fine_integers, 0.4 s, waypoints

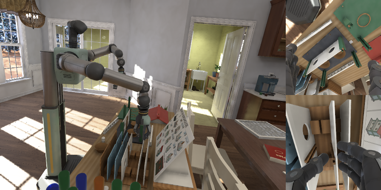R 604 -482 196, 6 -2 -100, 98 -21 6, 16, tips 0 -18 145, 23 16 147, 0 16 147, -23 16 147. L 454 138 361, 9 -13 -99, 86 51 1, 126, tips 0 76 145, 23 -74 147, 0 -74 147, -23 -74 147. Base. Camera 461 -1363 709, 13 95 -27, 99 -11 9
60368,-48185,19650,24039,19368,487,1571,0,-1766,14458,2303,1577,14685,0,1576,14665,-2303,1573,14663,45412,13782,36097,14790,26066,-1080,12610,0,7565,14495,2303,-7369,14694,0,-7424,14676,-2303,-7375,14698,0,0,0

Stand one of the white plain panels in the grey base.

60971,-48756,14384,23986,19326,537,1576,0,-1757,14465,2303,1632,14684,0,1529,14664,-2303,1524,14661,45441,13779,36084,14790,26065,-1079,12610,0,7568,14521,2303,-7307,14703,0,-7414,14683,-2303,-7323,14708,1,-3,3
